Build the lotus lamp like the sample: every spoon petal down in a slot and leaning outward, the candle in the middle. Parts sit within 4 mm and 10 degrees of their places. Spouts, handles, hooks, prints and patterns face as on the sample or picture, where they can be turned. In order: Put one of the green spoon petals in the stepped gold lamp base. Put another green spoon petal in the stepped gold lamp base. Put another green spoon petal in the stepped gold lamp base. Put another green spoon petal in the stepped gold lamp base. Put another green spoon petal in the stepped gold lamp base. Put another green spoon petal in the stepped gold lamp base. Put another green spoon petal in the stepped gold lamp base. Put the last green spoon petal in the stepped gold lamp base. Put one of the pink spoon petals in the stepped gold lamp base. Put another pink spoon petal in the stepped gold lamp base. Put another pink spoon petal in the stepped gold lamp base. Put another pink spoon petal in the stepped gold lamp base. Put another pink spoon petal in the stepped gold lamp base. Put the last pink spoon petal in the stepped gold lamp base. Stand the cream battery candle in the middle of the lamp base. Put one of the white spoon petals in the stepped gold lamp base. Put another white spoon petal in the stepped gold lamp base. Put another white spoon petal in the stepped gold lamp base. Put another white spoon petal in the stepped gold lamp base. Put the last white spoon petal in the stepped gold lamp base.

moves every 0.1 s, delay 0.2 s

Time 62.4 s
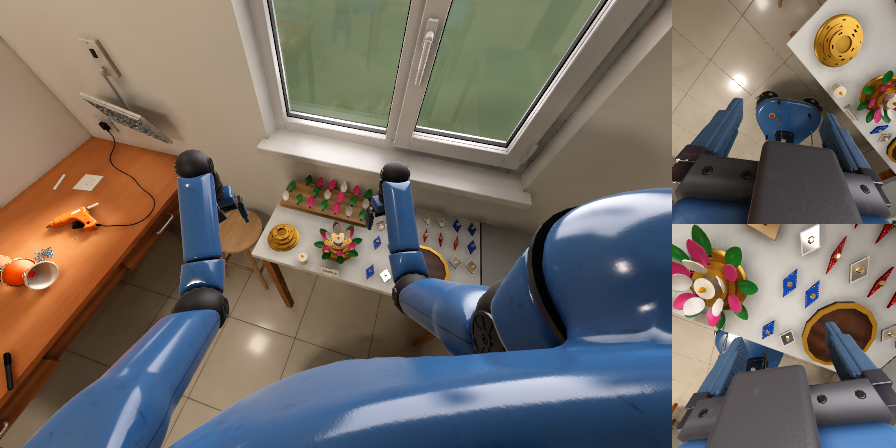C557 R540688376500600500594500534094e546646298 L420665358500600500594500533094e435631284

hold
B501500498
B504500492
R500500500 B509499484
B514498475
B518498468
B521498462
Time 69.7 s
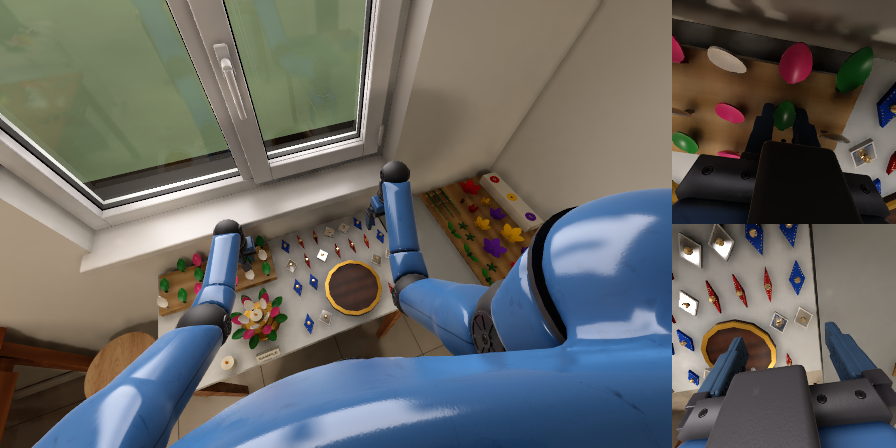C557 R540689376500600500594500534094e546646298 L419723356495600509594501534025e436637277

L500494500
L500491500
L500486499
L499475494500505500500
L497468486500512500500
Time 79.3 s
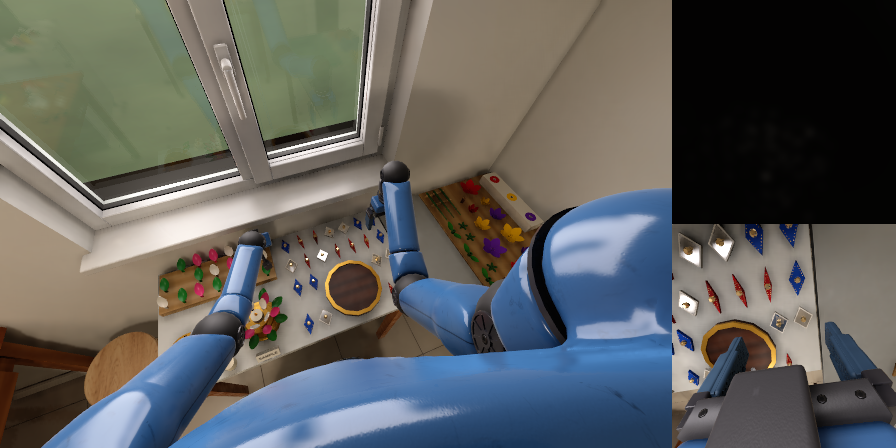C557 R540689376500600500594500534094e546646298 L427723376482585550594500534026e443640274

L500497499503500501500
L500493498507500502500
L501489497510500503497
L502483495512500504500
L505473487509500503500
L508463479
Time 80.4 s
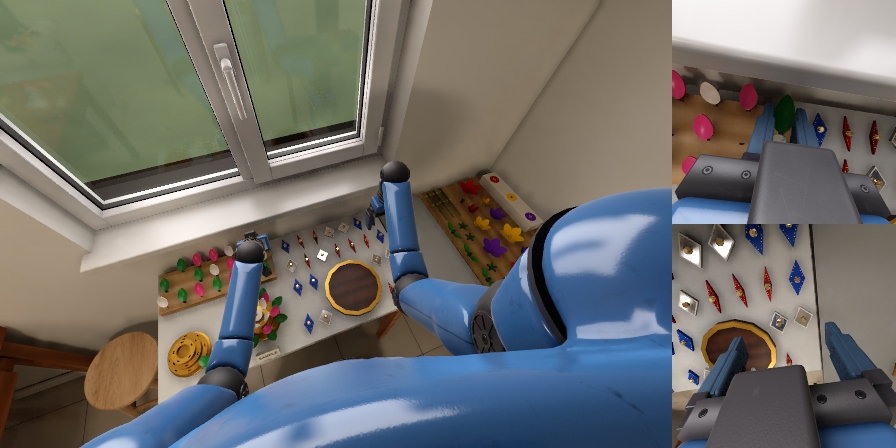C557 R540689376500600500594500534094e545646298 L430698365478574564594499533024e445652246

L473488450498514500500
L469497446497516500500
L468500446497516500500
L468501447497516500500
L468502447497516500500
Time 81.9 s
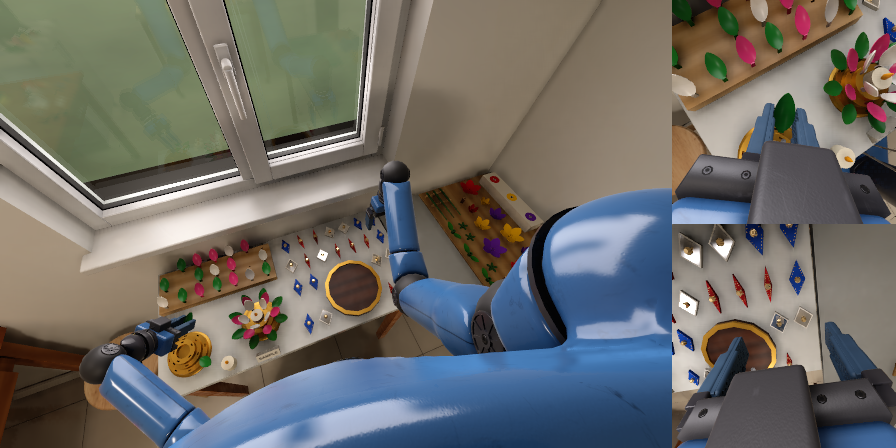C557 R540689376500600500594500534094e546646298 L392707296520581555594500465024e449654224

L500510499
L500503499
hold
L500500500
hold
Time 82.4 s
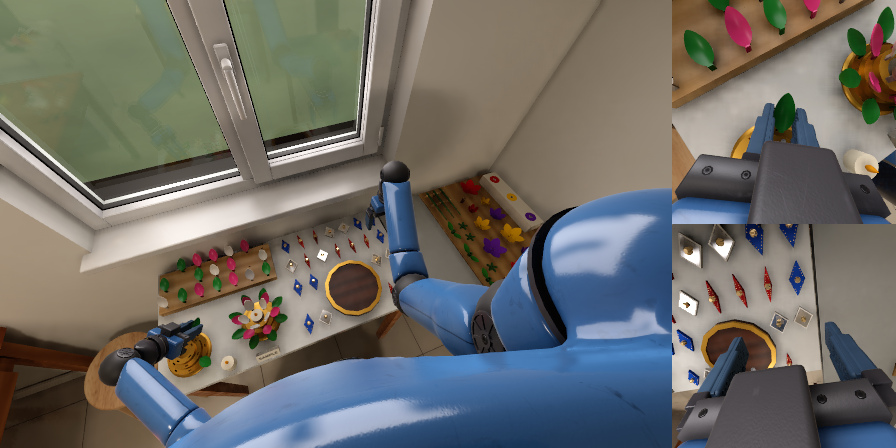C557 R540689376500600500594500534094e546646298 L392715296520581555594500466024e448654224

L500503500499500501500
L500507499498500501500
L500510499497500501500
L500510499
L500508500499500500500
L499507500
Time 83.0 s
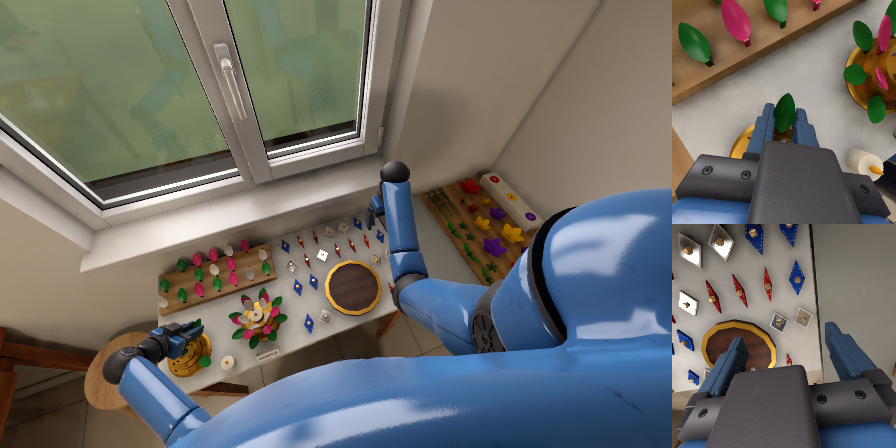C557 R540689376500600500594500534094e546646298 L392719296519583552594500466024e448654224

hold
hold
hold
L500502499
L500504499
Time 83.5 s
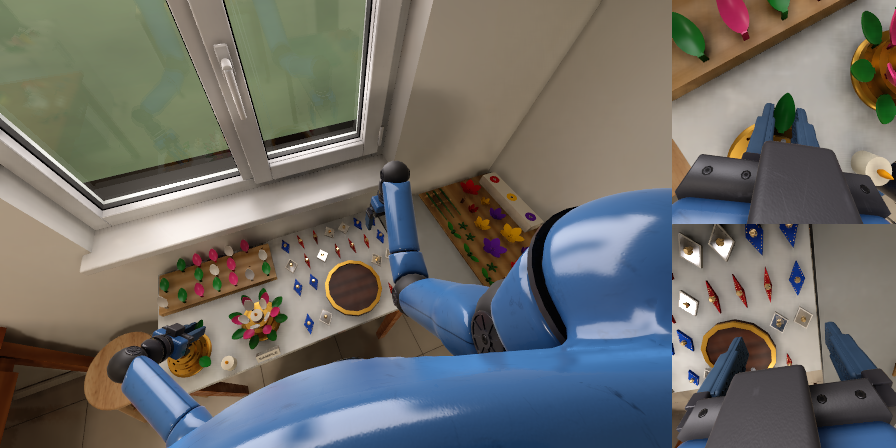C557 R540689376500600500594500534094e546646298 L392721295519583552594500466024e447654225

L500504500
L500503500
L500502500
hold
hold
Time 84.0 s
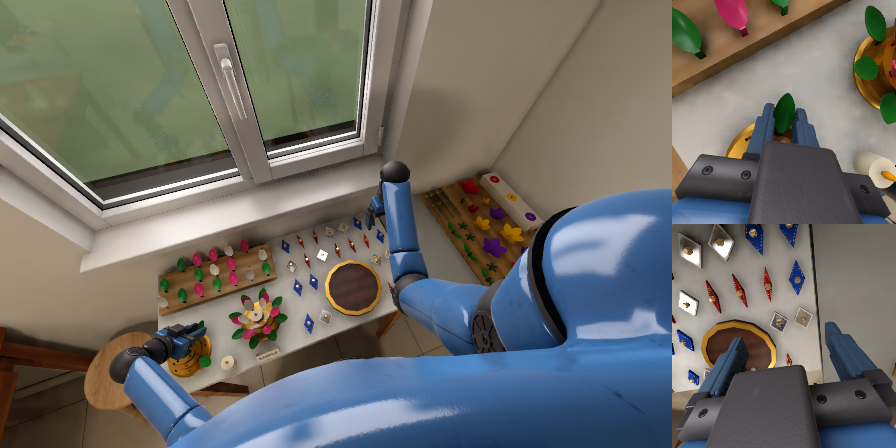C557 R540689376500600500594500534094e546646298 L392723295519583552594500466024e447654225

L500500500500500500513
hold
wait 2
L500498500
L499490501
L497481505500498500500
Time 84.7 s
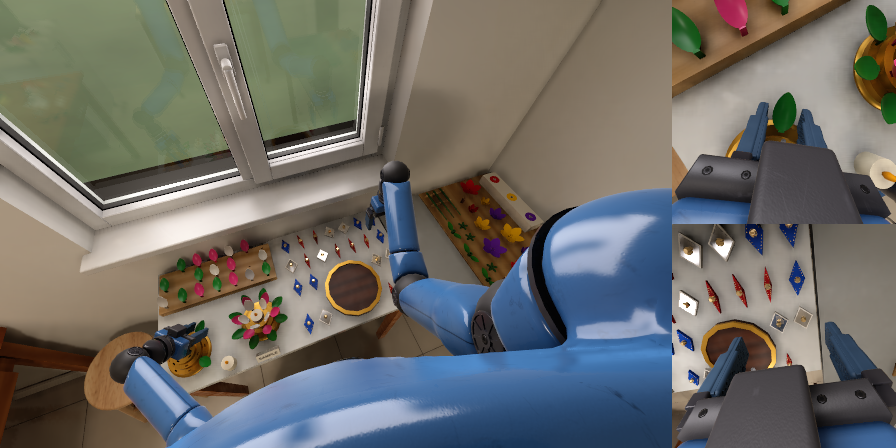C557 R540689376500600500594500534094e546646298 L392723295519583552594500466037e447654225

L488476521500492500500
L478476537500485500500
L471482548501481500500
L467491553501478500500
L466495555501477500500
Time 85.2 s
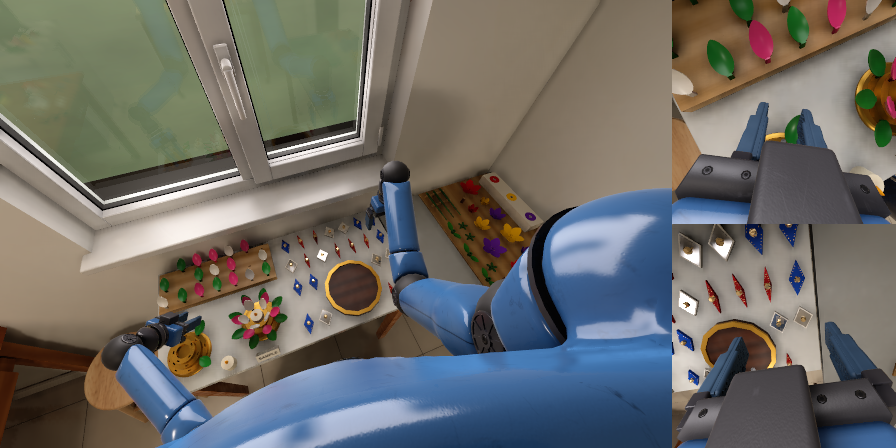C557 R540689376500600500594500534094e545646298 L386714305512584553597500477037e443654228

L466495555501478500500
L467495553501478500500
L470496548501479501500
L478499535501485501500
L487503520500491500500
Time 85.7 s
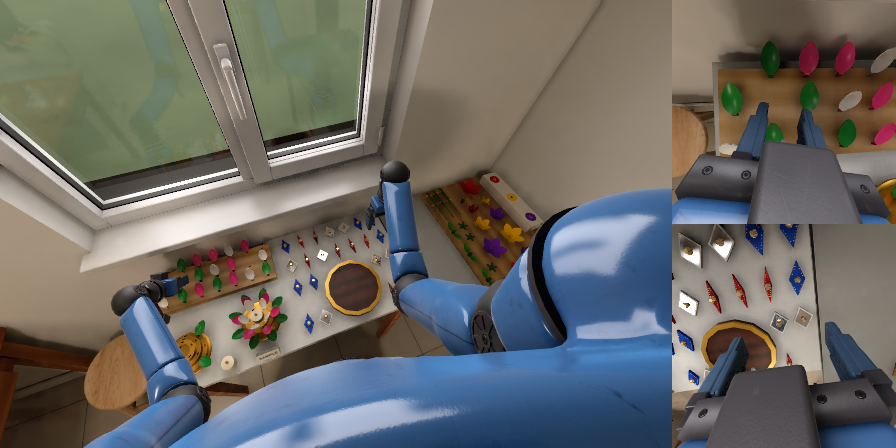C557 R540689376500600500594500534094e546646298 L366710337487583555597500523037e426648248

L494503508
hold
L500500498
hold
hold
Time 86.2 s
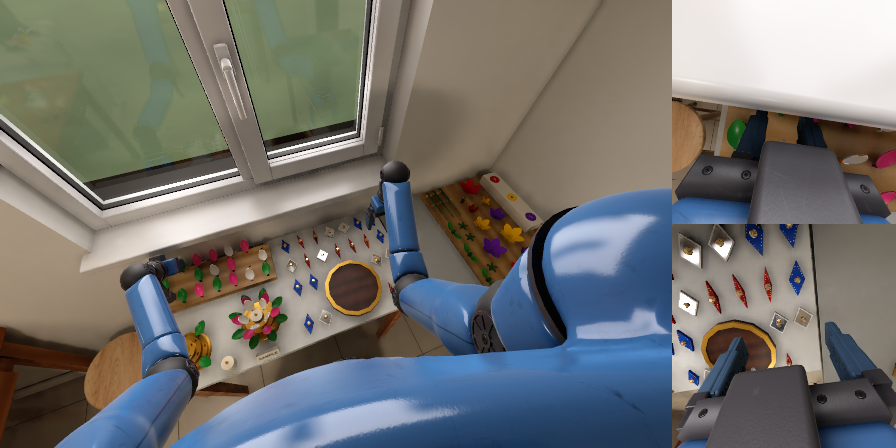C557 R540689376500600500594500534094e546646298 L361711345481583553594500535037e423646254

hold
L500508501500500501500
L500517503
L498520507
L495518512501500500497
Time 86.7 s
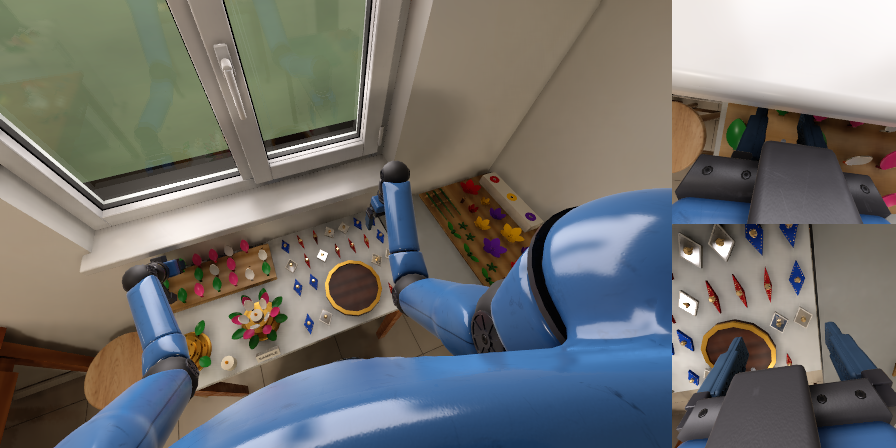C557 R540689376500600500594500534094e546646298 L361715345480583553594501534037e422645255

L495517512
L496514510
L498508506499500500497
hold
L501499499500499500497
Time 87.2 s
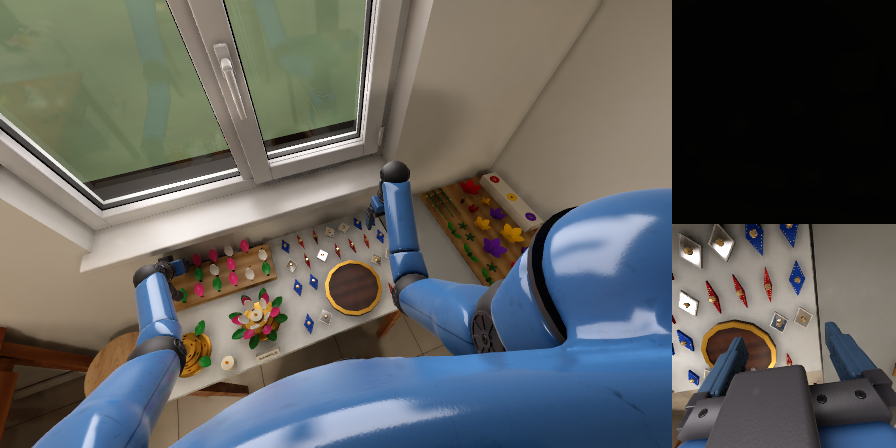C557 R540689376500600500594500534094e546646298 L359723351480582553594501534031e416639263

hold
L500500499500500500497
hold
hold
L500500500500500500497
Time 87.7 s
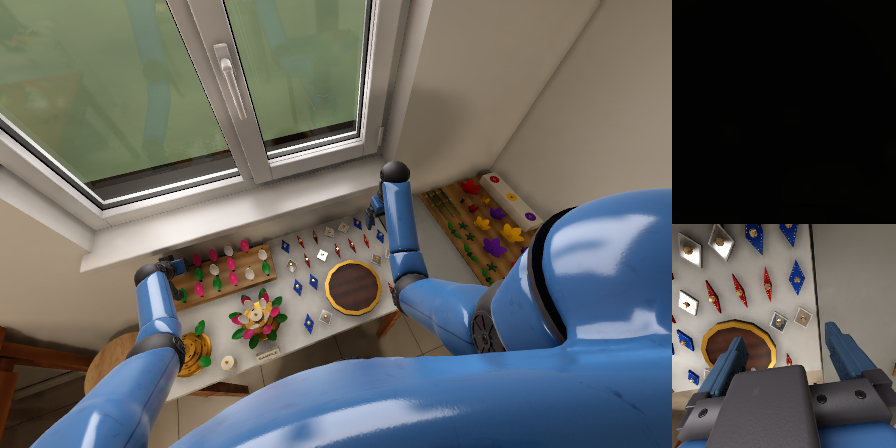C557 R540689376500600500594500534094e545646298 L359723351480582553594501535027e416640263

hold
hold
L500500499500500500497
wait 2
L500497499503500501500
L501493498506500502500
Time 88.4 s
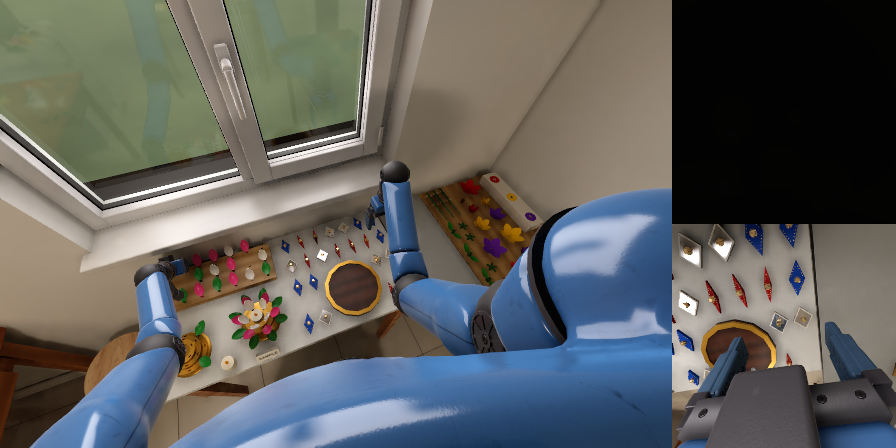C557 R540689376500600500594500534094e546646298 L359723351480582553594501535024e416640263

L501488498510500504500
L502483496512500505500
L505474487508500503500
L508466477503499501500
L506474469500491500500
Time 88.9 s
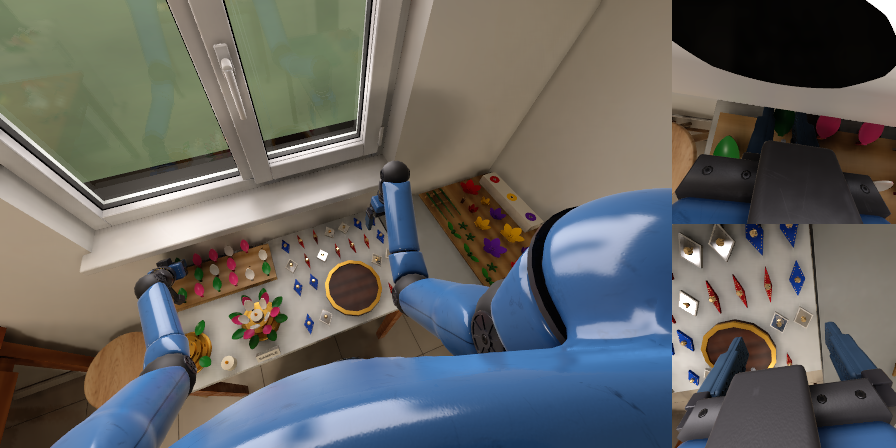C557 R540689376500600500594500534094e546646298 L360715348475572565594501535024e424647252

L503488465499482499500
L502497459498474499500
L501502453497469499500
L501503451498468498500
L502503450499467498500
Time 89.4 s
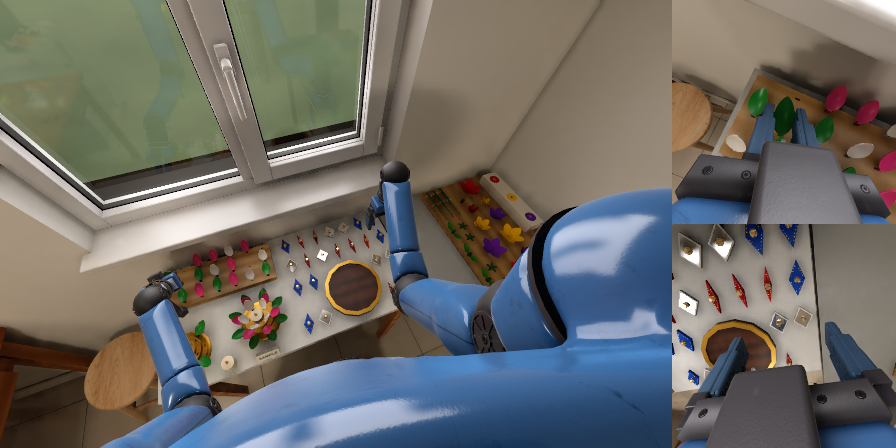C557 R540689376500600500594500534094e546646298 L362708327454574550575501567024e438653235

L503504450498467498500
L503504450498467498500
L503504449499467497500
L504505449499467497500
L506505449499467497500
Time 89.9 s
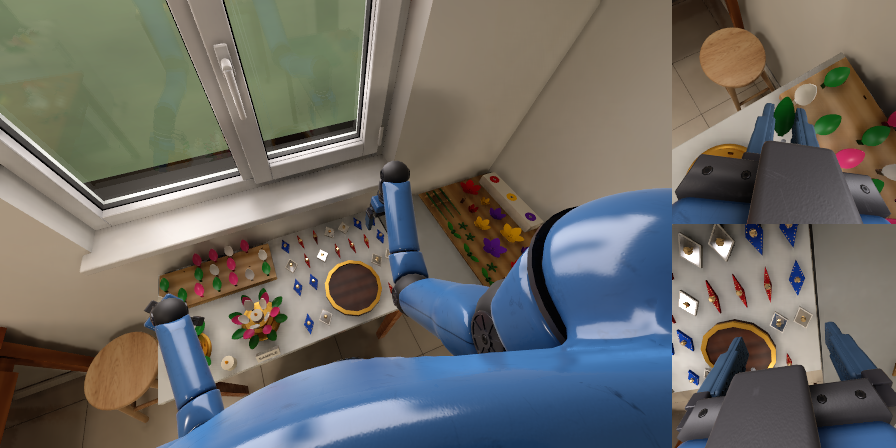C557 R540689376500600500594500534094e546646298 L364709299438577514522500598024e446654226

L506504449500467497500
L506506452500469497500
L507508458500473497500
L504510474500483498500
L501512491499493499500
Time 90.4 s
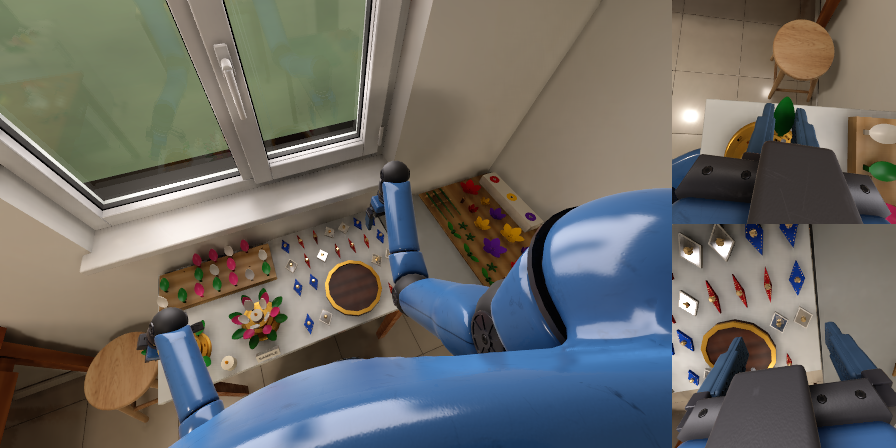C557 R540689376500600500594500534094e546646298 L368712273444580479464500593024e449654222

L500508499
hold
hold
hold
L501504500500500498500
L501508500501499496500
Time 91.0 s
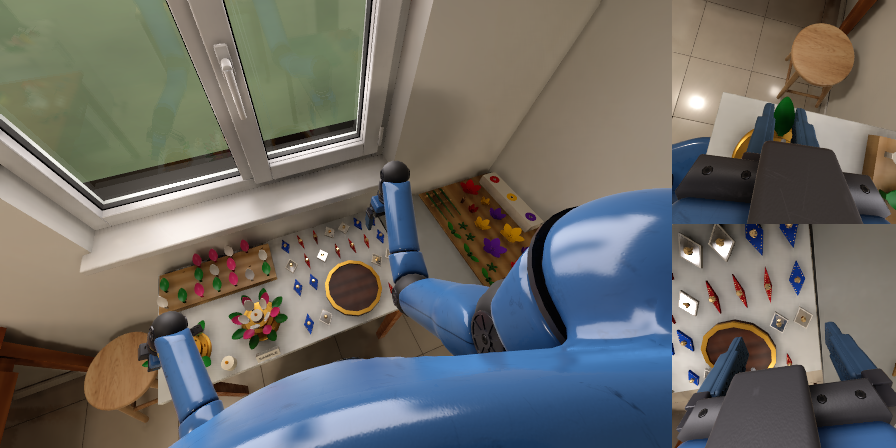C557 R540689376500600500594500534094e546646298 L368716270447581475459501591024e448654223

L500510500501499496500
L500510500500499497500
L500508500
L500507500
L500506500
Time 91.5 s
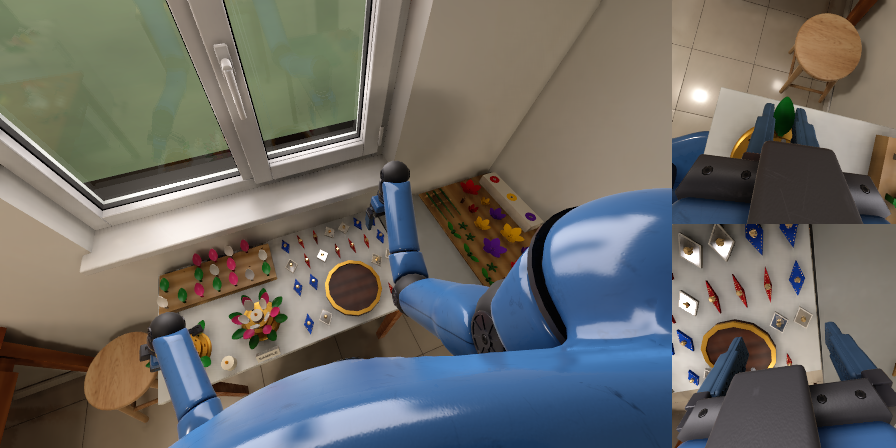C557 R540689376500600500594500534094e546646298 L368720270451584474457503590024e447654225

L500506500
hold
hold
hold
L501500499500500500513
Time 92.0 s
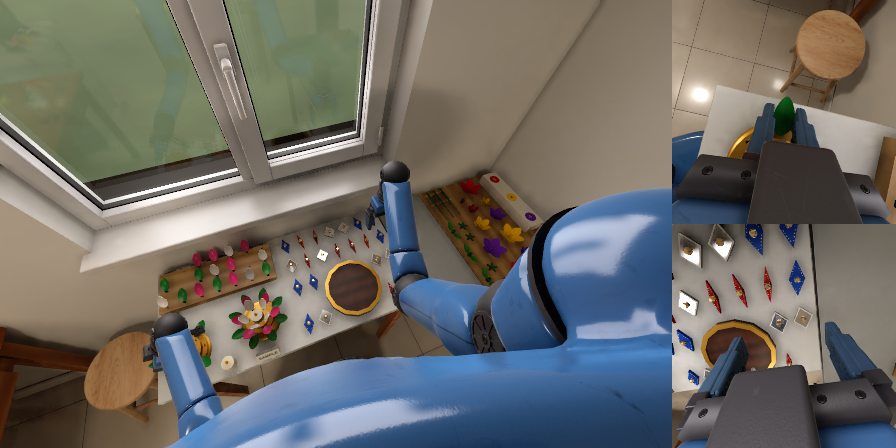C557 R540689376500600500594500534094e546646298 L368723270451584475457503590024e446654226

hold
L500500500
hold
hold
hold
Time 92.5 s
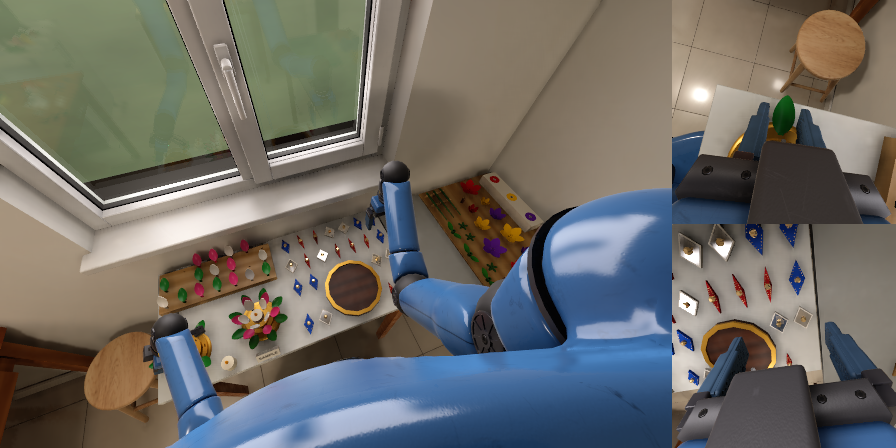C557 R540689376500600500594500534094e546646298 L368723270451584475457503590037e446654226

L501494500500501500500
L502485502
L509479512501507498500
L522476527502516494500
L534481540502523492500
